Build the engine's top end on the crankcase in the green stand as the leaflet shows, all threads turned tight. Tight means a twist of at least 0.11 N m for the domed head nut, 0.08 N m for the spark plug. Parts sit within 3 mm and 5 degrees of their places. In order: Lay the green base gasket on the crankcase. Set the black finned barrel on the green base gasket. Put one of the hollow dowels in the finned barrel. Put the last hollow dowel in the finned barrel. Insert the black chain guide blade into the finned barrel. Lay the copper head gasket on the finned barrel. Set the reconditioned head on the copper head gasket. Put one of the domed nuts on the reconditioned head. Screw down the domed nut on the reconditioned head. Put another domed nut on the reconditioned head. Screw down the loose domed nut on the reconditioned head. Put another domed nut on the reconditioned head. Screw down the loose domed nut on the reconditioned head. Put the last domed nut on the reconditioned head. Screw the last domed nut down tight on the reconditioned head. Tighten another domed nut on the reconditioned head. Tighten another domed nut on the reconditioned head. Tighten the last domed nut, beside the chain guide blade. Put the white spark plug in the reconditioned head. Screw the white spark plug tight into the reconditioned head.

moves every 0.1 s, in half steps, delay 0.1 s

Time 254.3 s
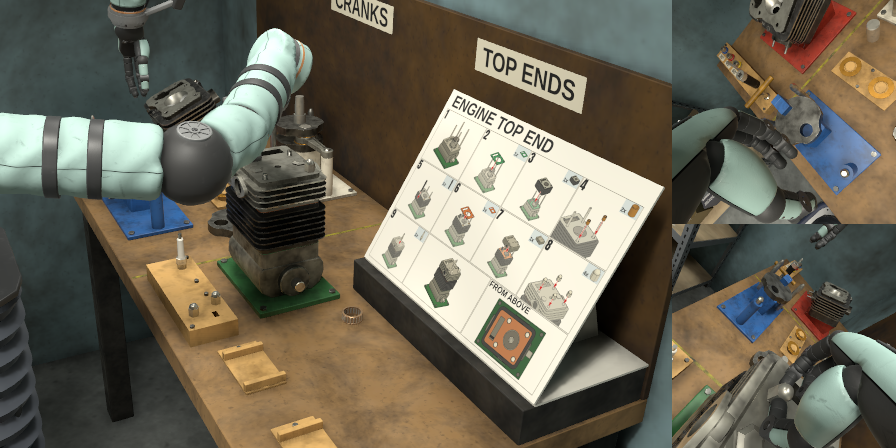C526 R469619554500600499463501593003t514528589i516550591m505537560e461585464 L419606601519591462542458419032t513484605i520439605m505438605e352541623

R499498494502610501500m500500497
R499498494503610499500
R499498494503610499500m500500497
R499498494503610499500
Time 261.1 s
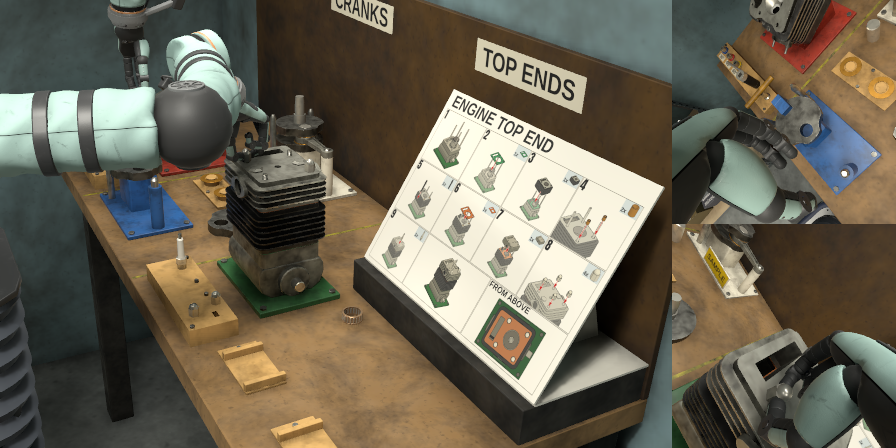C526 R469620553499600500577501564004t515527590i515549591m505536555e462572463 L419606602519591462542458419032t513484605i520439605m505438605e352541623

R498498496499610497500t500507497m500501499e468440596
R498496496499594497500t500505498i501494497
R499496497499518497500t500502499i500498499m499500500
R501496498500436500500t501500500i500501500m500499501
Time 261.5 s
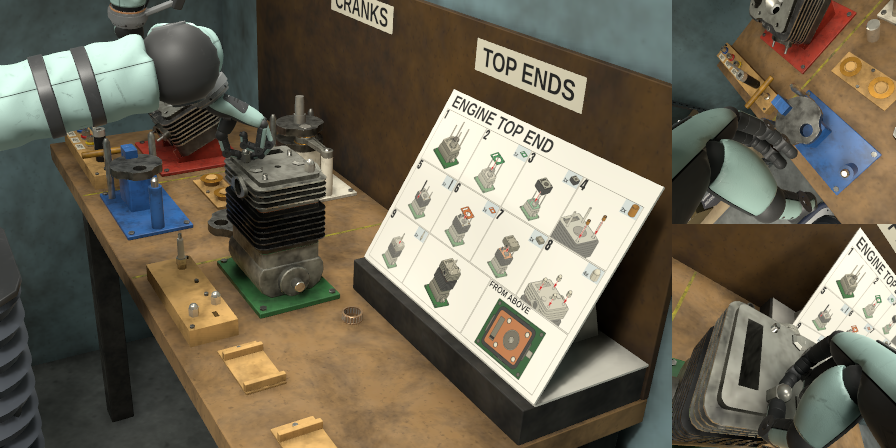C526 R468620552500600500600500491004t515527590i515549591m505537553e456560481 L419606602519591462542458419032t513484605i520439605m505438605e352541623

R503498495500398500500t501499500i500501500
R503498495500390500500t500498500i500502500
R501498498500390500500t499497500i500502500
R499498502500392500500t499496500i499503500
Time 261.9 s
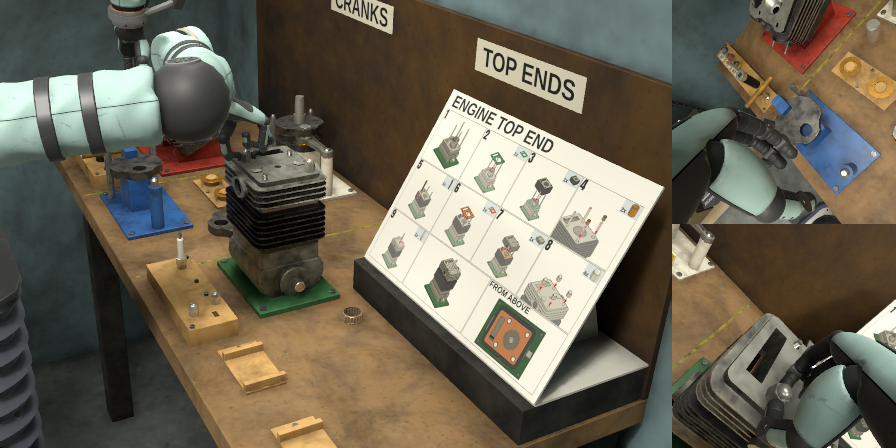C526 R469620553500600500585501552006t515525590i515551591m505536554e461570466 L419606601519591462542458419032t513484605i520439605m505438605e352541623

R499498502502390501500t500498500i500503499
R499496502502390501500i500502499
R499496502502390501500t500501500i500502500m500500503
R499498502502390501500t500502501i500498501m500500508
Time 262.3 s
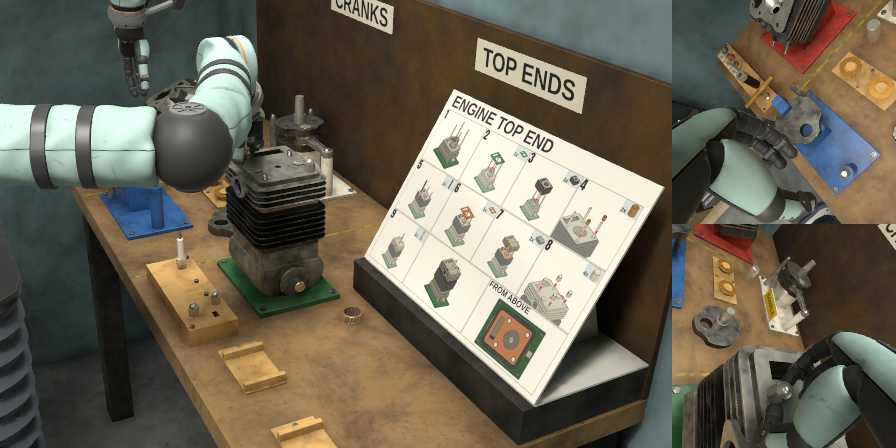C526 R469620553500600499519501598011t515522590i515555591m505536554e462578457 L419606602519591462542458419032t513484605i520439605m505438605e352541623

R497498501502390501500t500504501i500496501
R494498501502390501500t500505500m500501505
R494496501500390500500t500504500i500501500
R494496498501406498500
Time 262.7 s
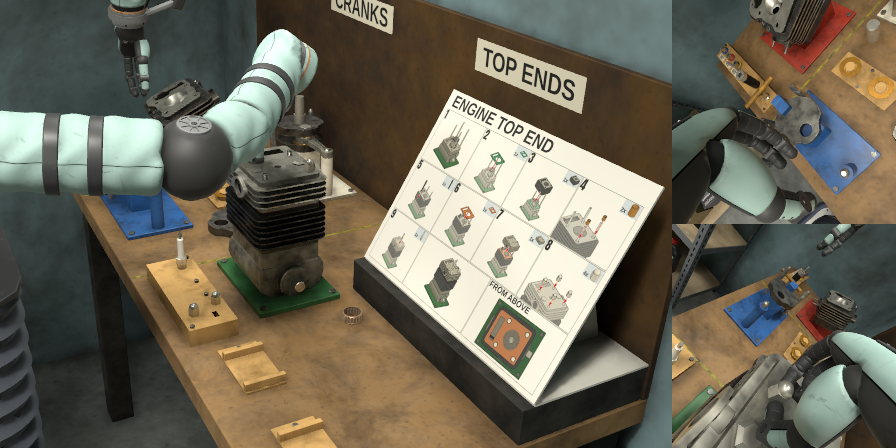C526 R469620554500600500439500580006t515526591i515553592m505536562e461584469 L419606602519591462542458419032t513484605i520439605m505438605e352541623

R497496498501484498500t500502500
R498496496498566499500t500499499i501496499
R500496493498602499500t500503497i501492497m500500497
R500496493501610498500t501507496i502490496
